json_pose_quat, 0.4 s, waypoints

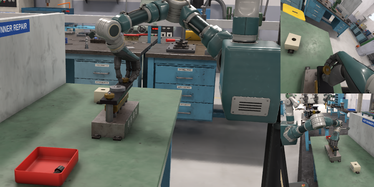R 463 -242 140, 0 1 -100, -52 -86 -1, 24, tips 14 27 124, 21 66 125, 4 66 125, -12 61 122, -27 63 110. Base. Camera 173 1201 450, 15 -96 -24, -99 -16 2
{"arm": {"position": [0.463, -0.242, 0.140], "rotation": [0.007, -0.963, 0.269, 0.001], "gripper": 0.024, "thumb": [0.014, 0.027, 0.124], "index": [0.021, 0.066, 0.125], "middle": [0.004, 0.066, 0.125], "ring": [-0.012, 0.061, 0.122], "little": [-0.027, 0.063, 0.110]}, "base": [0.000, 0.000, 0.000]}

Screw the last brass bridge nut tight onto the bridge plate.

{"arm": {"position": [0.464, -0.242, 0.139], "rotation": [0.006, -0.984, 0.178, 0.004], "gripper": 0.031, "thumb": [0.015, 0.023, 0.124], "index": [0.022, 0.070, 0.125], "middle": [0.004, 0.070, 0.125], "ring": [-0.012, 0.065, 0.122], "little": [-0.027, 0.067, 0.110]}}
